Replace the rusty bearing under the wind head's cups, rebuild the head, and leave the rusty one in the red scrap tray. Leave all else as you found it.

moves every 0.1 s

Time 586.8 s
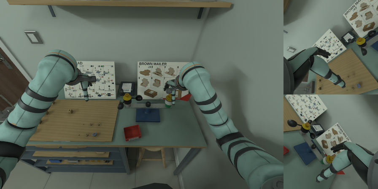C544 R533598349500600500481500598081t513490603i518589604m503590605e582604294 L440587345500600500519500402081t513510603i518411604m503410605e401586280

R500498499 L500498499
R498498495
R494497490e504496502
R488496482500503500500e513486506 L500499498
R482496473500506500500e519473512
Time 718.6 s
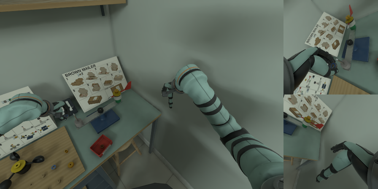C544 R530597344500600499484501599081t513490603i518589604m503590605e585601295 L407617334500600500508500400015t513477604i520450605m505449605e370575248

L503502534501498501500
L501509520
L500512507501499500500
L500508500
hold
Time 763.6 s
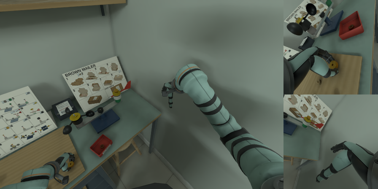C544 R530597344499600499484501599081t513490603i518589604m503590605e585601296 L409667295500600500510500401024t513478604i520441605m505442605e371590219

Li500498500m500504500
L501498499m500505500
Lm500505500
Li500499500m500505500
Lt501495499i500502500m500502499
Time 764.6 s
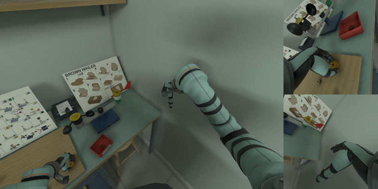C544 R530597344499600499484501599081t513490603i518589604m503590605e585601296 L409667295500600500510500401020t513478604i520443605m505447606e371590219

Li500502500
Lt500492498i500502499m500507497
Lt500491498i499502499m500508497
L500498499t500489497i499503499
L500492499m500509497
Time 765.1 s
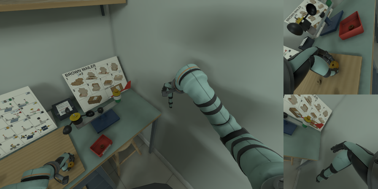C544 R530597344499600499484501599081t513490603i518589604m503590605e585601296 L409666295500600499510499401019t513477604i519444604m505447606e371590219

L501484500500499500500
L501473502500497500500
L500463503500494500500
L501455507500489500500t499488497m499509496e493484508
L501451510500486500500t499487496i500504499m499510495e495486513
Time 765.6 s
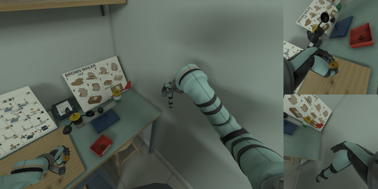C544 R530597344499600499484501599081t513490603i518589604m503590605e585601296 L409651297500600500520500402019t513477604i519444604m505447606e368583220

L500449511500484500500t499485496m499511495e496487516
L500449512500483501500t500484496i500505499m500511495
L501452515500483501500
L500456520500483500500i499504499
L500463527500483500500
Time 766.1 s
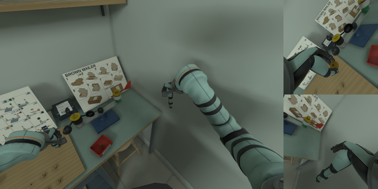C544 R530597344499600499484501599081t513490603i518589604m503590605e585601296 L409624307500600500552500415018t513477604i520445605m505448606e367579232

L500471534500483500500
L499481541500483501500
L499490546500483501500t499486496i500503500
L499495549500483500500t499484495i500504499
L499498549501484500500
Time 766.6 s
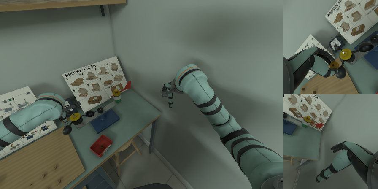C544 R530597344500600499484501599081t513490603i518589604m503590605e585601295 L408617328500600499575499434019t513477604i520445605m505448606e377582257

L499502543501486501500t500484495
L499506535501489501500
L500510521501493501500
L500512507
L499508500
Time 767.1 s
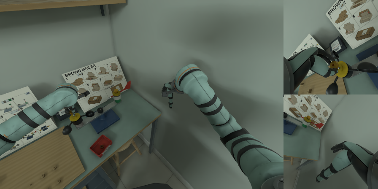C544 R530598344499600499484501599081t513490603i518589604m503590605e585601295 L408622344499600499585500447018t512477604i520445605m505448606e387584269

L499502498501500500500t500487496i499502499
Lt500489497i499501500m500509496
L501499499501500500500
hold
hold
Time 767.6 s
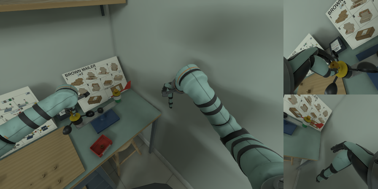C544 R530597344499600499484501599081t513490603i518589604m503590605e585601295 L408623344500600500585500448019t512478604i520444605m506447606e387584269

L500498499
hold
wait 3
L499499498
L498501497
L498501497
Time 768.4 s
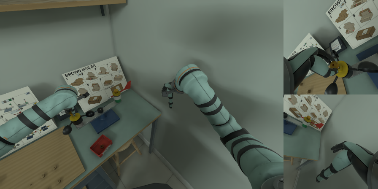C544 R530597344499600499484501599081t513490603i518589604m503590605e585601295 L407623344500600500585500447019t512478604i520444605m506447606e387585268

L499500498
L500500499
hold
L501500499
L500501499
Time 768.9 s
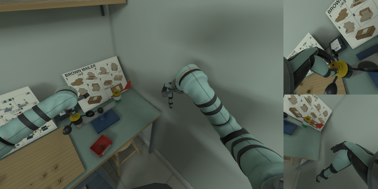C544 R530597344499600499484501599081t513490603i518589604m503590605e585601295 L407624344500600500585500447019t512478604i520444605m506447606e387585268

L500501498
L500501498
L500501499
L500501499
hold
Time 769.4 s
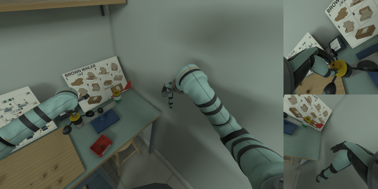C544 R530597344499600499484501599081t513490603i518589604m503590605e585601295 L407626344500600500585500447019t512478604i520444605m506448606e387586268

L500499499
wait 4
L500499498
hold
hold
Lt500491498i500501500m499507497
L500499499500498500500t500497499m500502499
L501499499500491500500t500501500i500499500m500499500
L503499500500486500500t500501500m500499500
L503499501500490500500t500502500i500498500m500498500
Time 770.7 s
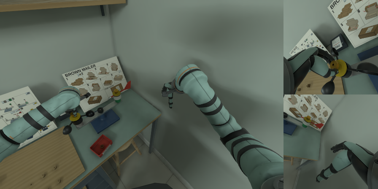C544 R530597344499600499484500599081t513490603i518589604m503590605e585601295 L407626344500600500589500455022t512479604i520443605m506446606e389586270

Lt500502500i500497500m500498500
Lt500503500i500497500m500498500
Lt500502500i500499500m500498499
Lt501496500i500503500m499502499
Lt501494500i500504500m499502499
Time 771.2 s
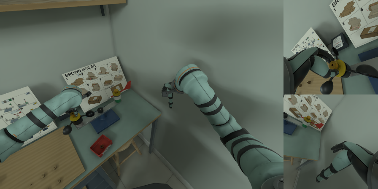C544 R530597344499600499484501599081t513490603i518589604m503590605e585601295 L408626344500600500592500461025t512480604i520442605m506443605e390587271

L500499499500501500500i500504500m499501500
L501499499500502500500t501500500i500505500
L501498499500503500500t500499500i500501500m500501500
L500498499500508500500t500493498i500502499m500504499
L500498499500515500500t501487497i499504499m500506498
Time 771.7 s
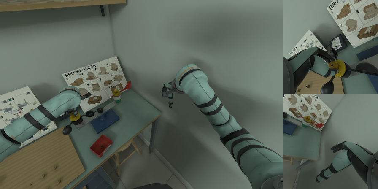C544 R530597344499600499484501599081t513490603i518589604m503590605e585601295 L408626344500600500588500452020t513477604i520444605m505444605e389586269

L501498499500526499500t501488497
L501499498500535499500i499505499m500506498
L500499498500538500500t500489497i499506498
L500498498501539500500t500487496i499507498m500508497e479488479
L500498499501540499500t500486496i499507498
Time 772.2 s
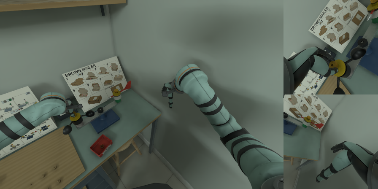C544 R530597344499600499484501599081t513490603i518589604m503590605e585601295 L408626344499600500539500408019t514476604i520445605m505444605e379582260

L500498499500540499500t500485496m500508497
L500498498500540499500t500485495i499507498
L500498498500539499500
L500498499500539499500
L500498499500539500500
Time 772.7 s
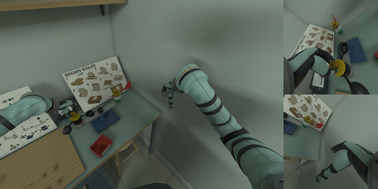C544 R530597344499600499484501599081t513490603i518589604m503590605e585601295 L408626344500600499465499406018t514475604i520445605m505445605e373577254

L500498499500539499500
L500498499500539499500
L500498499500540499500
L501498499500540500500
L501498499500540500500
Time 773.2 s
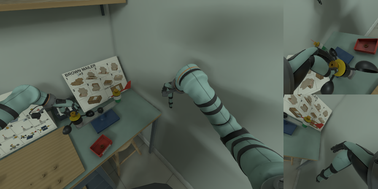C544 R530597344499600499484501599081t513490603i518589604m503590605e585601295 L408626344500600500411500455018t514475604i520445605m505444605e379578262

L501498499500540500500t499486496i499508498
L501498499500539500500
L501498499500538501500
L501498499500531501500
L501498498499522501500
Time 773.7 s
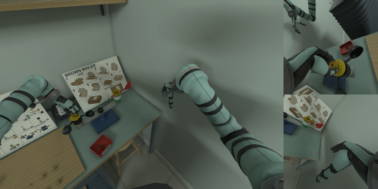C544 R530597344499600499484501599081t513490603i518589604m503590605e585601295 L408626344501600501402501519018t513476604i520445605m505445605e393575278

L501498498499512501500
hold
L500498498500501501500
hold
hold
Lt499489497i499505499m500506498
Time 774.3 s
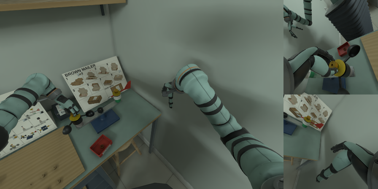C544 R530597344499600499484501599081t513490603i518589604m503590605e585601295 L408626344501600500403501526018t513476604i520445605m505445605e397574282

L501498498500497500500t500496499i500502499m500502499
L501498498500490500500t500501500i500499500m500499500
L501498498500482500500t500501500m500499500
L500498498500468500500t500501500i500498500m500498500
L500498498500456500500t500502500i500497500m500498500
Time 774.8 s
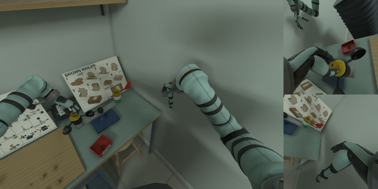C544 R530597343499600499484501599081t513490603i518589604m503590605e585601295 L408626344500600499400500497023t512479605i520443605m505443605e388577274

L500498498501450500500t501503500i500497500m500497500
L500498498501449500500t500502500
L501498499501449499500
L502499499501449499500t500501500
L502499499501449499500
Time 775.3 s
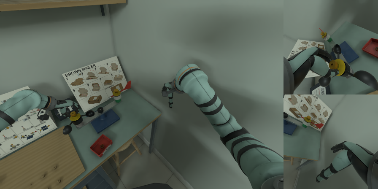C544 R530597344499600499484501599081t513490603i518589604m503590605e585601296 L408626344499600499445499417028t513481604i520441605m505440605e374576256

L502498499501450500500
L502498500501450500500
L501498501501449500500
L501498501501448500500
L501498500500448501500
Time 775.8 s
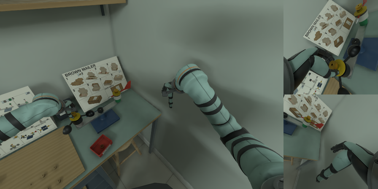C544 R530597344499600499484501599081t513490603i518589604m503590605e585601296 L408626344501600499527499404029t513481604i520441605m505440605e376578258

L500498500500449502500i500499500
L500498500500451502500
L501498500499459502500
L501498500499471502500
L500498499500485501500
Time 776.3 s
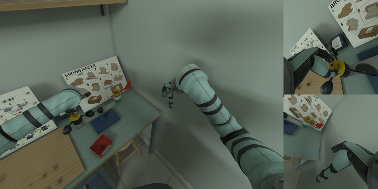C544 R530597344499600499484501599081t513490603i518589604m503590605e585601295 L408626344501600500592499461029t513481604i520440605m505440605e388583271

L500498498500495501500
hold
L500498499
Lt500497500i500503500m500503500
Lt500495500i500505500m500505500
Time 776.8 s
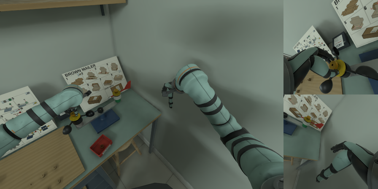C544 R530597344499600499484501599081t513490603i518589604m503590605e585601295 L408626344500600500594500465028t513481604i520440605m505440605e390583272

L500499499500501500500t500495500i500505500m500505500
L500499499500502500500t500495500i500505500m500505500
L500498499500503500500t500501500i500505500m500500499
L500498499500508500500t500496499i500502499m500502499
L500499498500515500500t501489497i499504498m500505498
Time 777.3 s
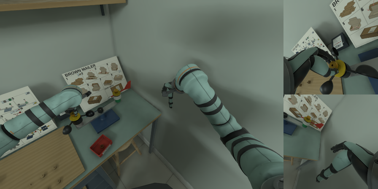C544 R530597344499600499484501599081t513490603i518589604m503590605e585601295 L408626344500600500592500461021t513478605i520445606m505444605e388583271

L500499498500526500500t501487496i499504498m500506498
L500498498500535499500i499505499m500506498
L500498498500539499500t500487496i499506498
L500498498500541500500t499486496i499508498m500508497
L500498498500541500500
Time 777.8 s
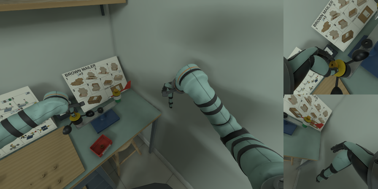C544 R530597344499600499484501599081t513490603i518589604m503590605e585601295 L408626344500600499549499413019t514476604i520445605m505444605e379580261

L500498498501540499500
L500498498501540499500
L500498498500541499500
L499498498500541499500
L499498499500540499500
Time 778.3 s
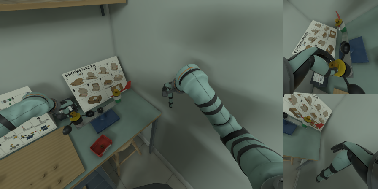C544 R530597344499600499484501599081t513490603i518589604m503590605e585601295 L408626344500600499482499402019t513476604i520445605m505444605e373575254

L499498499500540500500
L500498499500540500500
L500498499500540499500
L500498499500540499500
L500498499500540500500
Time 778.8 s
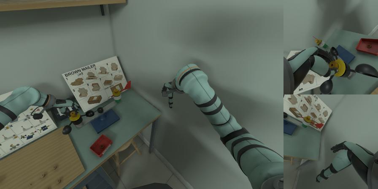C544 R530597344499600499484501599081t513490603i518589604m503590605e585601295 L408626344500600500415500447019t513476604i520445605m505444605e378577261

L500498499500540500500
L500498499499540500500
L501498499499539500500
L501498499500532501500
L501498498500523501500
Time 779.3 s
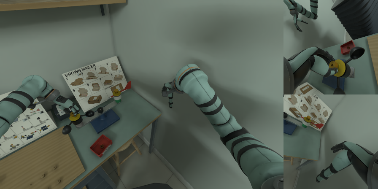C544 R530597344499600499484501599081t513490603i518589604m503590605e585601295 L407626344501600500401501515019t513476604i520445605m505444605e393575279

L501497498500512501500
hold
Lt499488497i499506499m500507498
Lt499490497i499504499m500506498
Lt499492498i499503499m500504499
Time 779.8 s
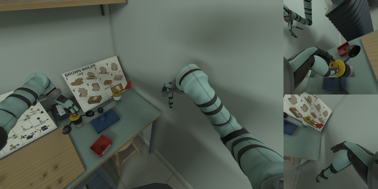C544 R530597344499600499484501599081t513490603i518589604m503590605e585601295 L408626344500600500403500526019t513476604i520445605m505444605e396574282

Lt500497499i500501499m500502499
L501498498500498500500t501500500i501500500m500499500
L501498498500491500500t500501500i500499500m500499500
L500499498500482500500t500501500i500498500m500498500
L500499498500468500500t500502500i500497500m500497500
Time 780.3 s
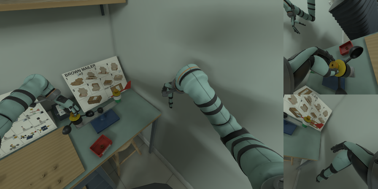C544 R530597343499600499484501599081t513490603i518589604m503590605e585601295 L408626344500600500401500512023t513479605i520444605m505443605e392575278

L500498498500456500500t500502500i500497500
L500498498500451500500t500502500
L501498498501450500500e472498463
L501498499501450500500i500499500
L501498499501450499500t500501500
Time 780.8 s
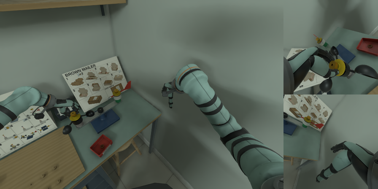C544 R530597344499600499484500599081t513490603i518589604m503590605e585601295 L408626344499600499429498430028t513481604i520441605m505440605e376576259

L502499499501450499500
L502499499501450500500
L502498499501450500500
L502498500501450500500
L501498501501450501500
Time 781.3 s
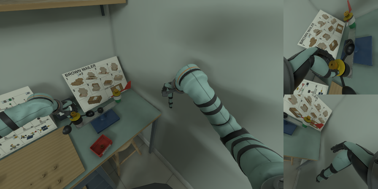C544 R530597344499600499484501599081t513490603i518589604m503590605e585601295 L408626344501600499515498401029t513481604i520440605m505440606e374574257

L500498500501450501500
L500498500500449501500
L501498500500451502500
L501498500500460502500
L501498500500471502500
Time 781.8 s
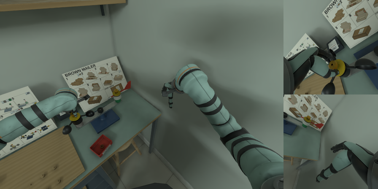C544 R530597344499600499484501599081t513490603i518589604m503590605e585601295 L408626344501600500586499449029t513481604i520440605m505440606e385579269

L500498499499485502500
L500498499499495501500
hold
hold
L500498499500501500500t500497500i500503500m500503500
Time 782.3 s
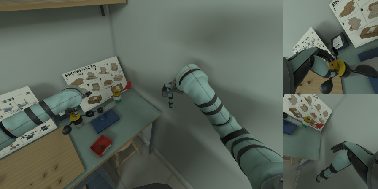C544 R530597344499600499484500599081t513490603i518589604m503590605e585601295 L408626344500600500592500461029t513481604i520440605m505440606e388579273

L500498499t500495500i500505500m500506500
L499499498500502500500t500495500
L499499498500504500500t500495500i500505500m500501500
L500498499500508500500t499500500i500501500m500501499
L501498499500514500500t500493498i499502499m500504498
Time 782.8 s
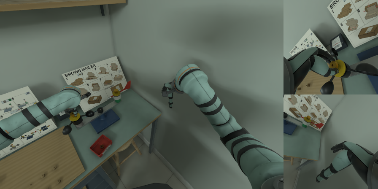C544 R530597344499600499484501599081t513490603i518589604m503590605e585601295 L408626344500600499589500454022t513478605i521445606m505443606e386579271

L500499498501525500500t501487496i499505498m500507497
L500499498501535500500t501484495i498508498m500509497
L500498498500539500500
L500498498500540500500
L500499499500540499500
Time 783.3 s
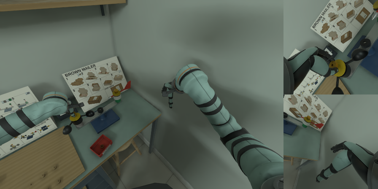C544 R530597344499600499484501599081t513490603i518589604m503590605e585601295 L408626344499600499546500411019t514476604i520445605m505445605e377577261

L500498499500540499500
L500498498500540499500
L500499498500539499500
L500499498501539499500
L500498499501540499500
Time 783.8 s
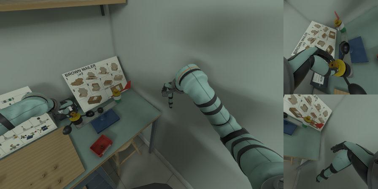C544 R530597344499600499484501599081t513490603i518589604m503590605e585601295 L408626344500600500473500404018t514476604i520445605m505445605e372573254

L500498499500540500500
L500498499500539500500
L500499499500539499500t498486495
L500499499499540499500
L500499499499540500500
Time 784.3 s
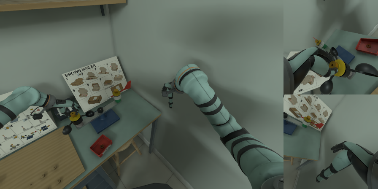C544 R530597344499600499484501599081t513490603i518589604m503590605e585601295 L408626344500600500414500448018t513476604i520445605m505445605e378576262

L500498499500539500500
L501498499500539501500
L501498499500538501500
L501498499500532501500
L501498499500523501500
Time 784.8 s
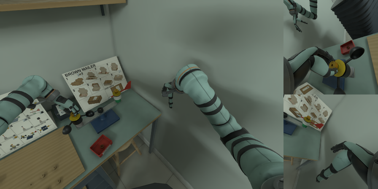C544 R530597344499600499484501599081t513490603i518589604m503590605e585601295 L408626344501600501401501516019t512476604i520446605m505445605e393574279

L501499498499512501500
hold
hold
Lt501485496i500507498
Lt501489497i500505498m500506498
